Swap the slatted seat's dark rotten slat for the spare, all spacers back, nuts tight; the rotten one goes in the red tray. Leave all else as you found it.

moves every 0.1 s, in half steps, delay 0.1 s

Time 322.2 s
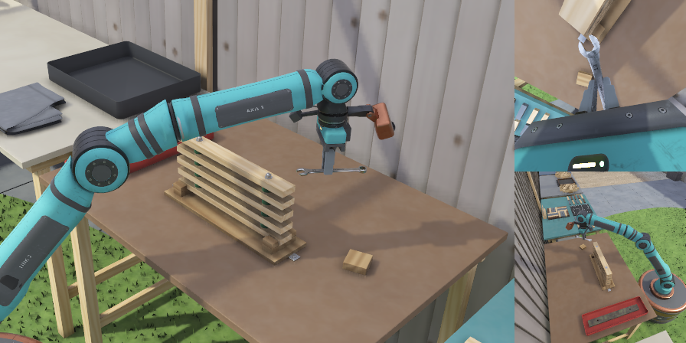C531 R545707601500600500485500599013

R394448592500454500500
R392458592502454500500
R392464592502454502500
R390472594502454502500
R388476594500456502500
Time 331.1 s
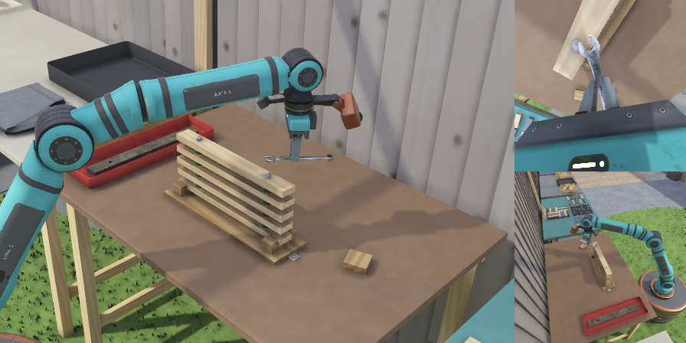C531 R529708609499600501493499600013

R514526486
R503520494
R500512498
R498506498
hold
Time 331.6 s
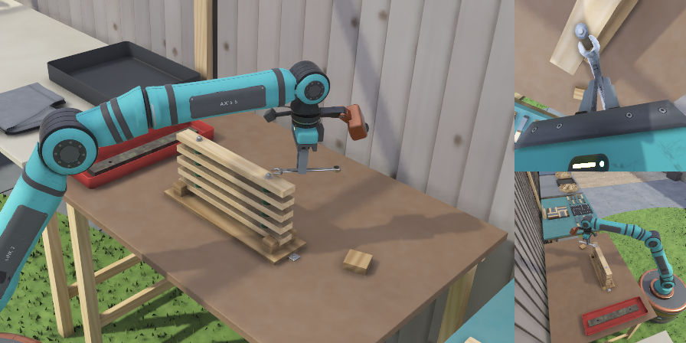C531 R533713606500600500491500600013

hold
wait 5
R492502499
R488504498
R481504495
R479500493
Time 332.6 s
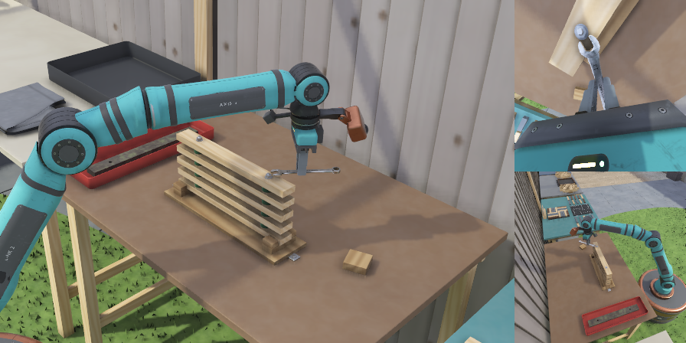C531 R532714606500600500491500600013

R479496491
R477494491
R483496494
hold
hold
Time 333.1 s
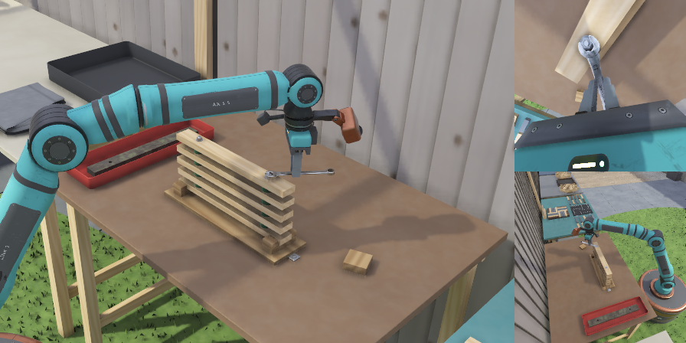C531 R529715605500600500491500600013

R496496499
hold
hold
R497494494500510500500
R499496490500518500500
R498496482500532500500
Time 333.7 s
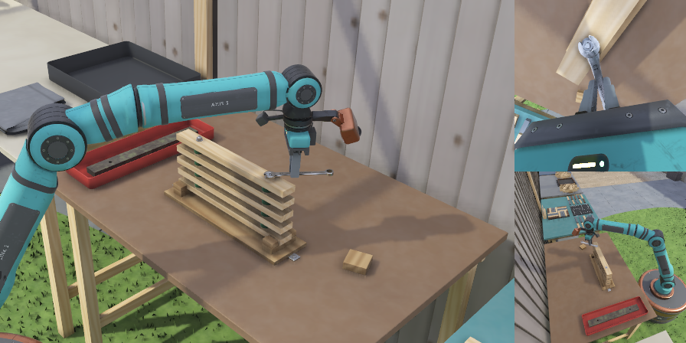C531 R528715604500600500492500600013

R497496478500540500500
R496496474498546500500
R494496473498550500500
R492496471498550500500
R490496471500550500500
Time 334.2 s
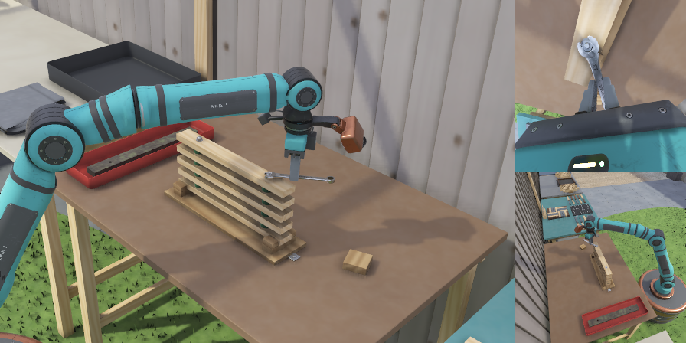C531 R528715600500600500519500598013

R488496471500550502500
R486496474500550502500
R484496474498550502500
R482496474498550500500
R480496474498550500500
